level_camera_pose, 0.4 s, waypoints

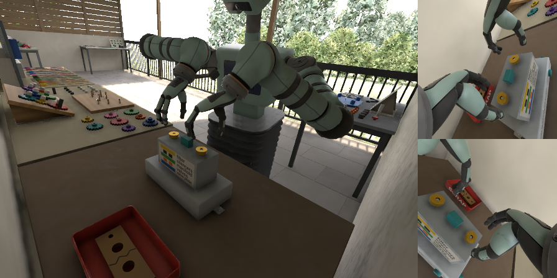R -89 206 542, 0 100 -1, -64 0 -76, 55, tips 13 6 104, 20 73 105, 5 73 105. L 8 206 445, -1 100 0, 98 1 21, 54, tips 13 -6 104, 20 -73 105, 5 -73 105. Base. Camera 1185, 3 44 90, 100 -7 0
R478552385500600499436500424055t500500500i500500500m500500500 L502551361499600500598501521054t500500500i500500500m500500500 B500500500

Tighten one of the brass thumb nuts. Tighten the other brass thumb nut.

R474542399500600500436500423059t500497500i500502500m500502500 L516542358499600500598501521060t500503500i500497500m500497500
